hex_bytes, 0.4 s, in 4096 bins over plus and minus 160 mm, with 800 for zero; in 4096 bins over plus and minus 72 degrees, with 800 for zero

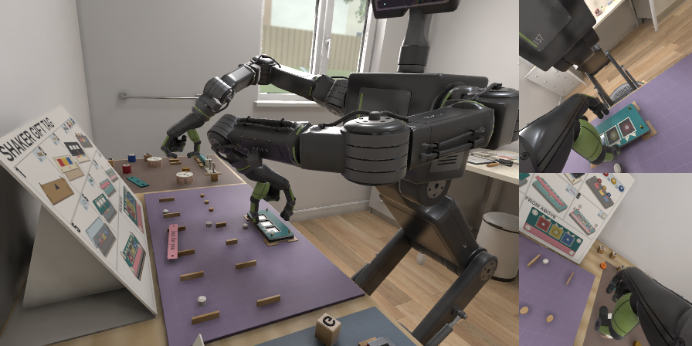R -216 242 852, 0 100 1, -97 0 -26, 14, tips 17 26 106, 17 68 108, 6 43 74, -10 40 66, -21 39 60. L 42 310 638, 0 100 0, -91 1 -41, 60, tips 15 -9 124, 24 -84 125, 6 -84 125, -10 -40 66, -22 -40 59. Base. Camera 345, 1 31 95, 100 -5 0

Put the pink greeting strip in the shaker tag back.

80B801805800800800DA280080080080080080080080080080080080080080080086486C7377FA80475B631800800800800800800800800800800800800800800800800800800
